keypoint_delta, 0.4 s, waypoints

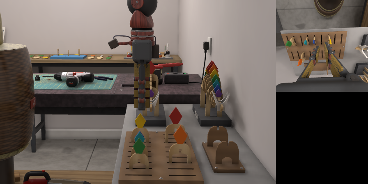R 12 250 1131, 0 100 2, 2 -2 100, 18. Camera 382, 0 19 98, 100 0 0

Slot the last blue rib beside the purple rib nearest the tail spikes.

R495542457499499496499500496
